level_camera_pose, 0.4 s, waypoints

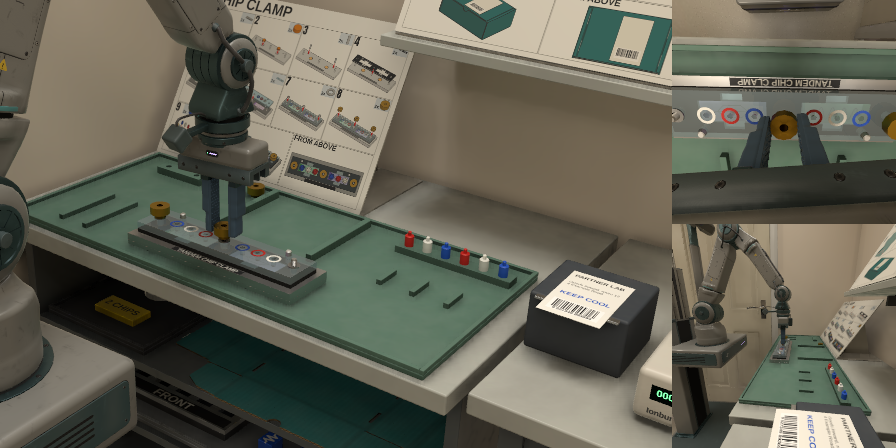R -125 554 1197, 1 100 0, -88 1 48, 25. Camera 620, 2 42 91, 100 -4 0
R469638549501600500412501548025

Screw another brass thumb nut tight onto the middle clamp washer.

R469638549501600500412501548042
